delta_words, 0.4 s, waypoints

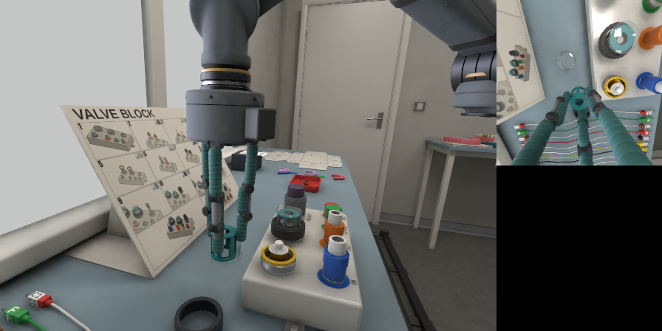R -30 178 328, 0 100 0, 95 0 31, 36. Camera 269, 1 22 97, 100 -3 0

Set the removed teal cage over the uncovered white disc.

R right 63 up 50 near 12 tipright 1 close 6
